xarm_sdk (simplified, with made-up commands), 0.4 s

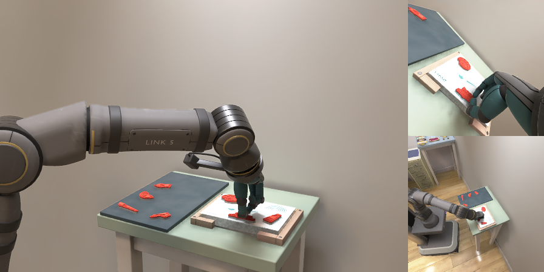R 509 -127 31, 0 0 -100, 96 28 0, 0, tips 15 29 91, 16 45 92, 6 36 63. Base. Camera -47 -595 378, 66 70 -26, 73 -69 -1
arm.set_servo_cartesian([508.8, -127.2, 30.7, 180.0, 0.0, 106.3])
arm.set_gripper_position(0)
arm.move_thumb(14.7, 28.8, 90.9)
arm.move_index(15.6, 44.9, 92.2)
arm.move_middle(5.6, 36.3, 62.6)
base.move(0.0, 0.0, 0.0)

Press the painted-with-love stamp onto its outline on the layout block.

arm.set_servo_cartesian([507.7, -126.2, 12.7, 180.0, 0.0, 106.3])
arm.move_thumb(14.7, 35.0, 90.3)
arm.move_index(15.9, 42.7, 91.6)
arm.move_middle(5.6, 36.4, 62.8)
base.move(0.1, 0.1, 0.0)
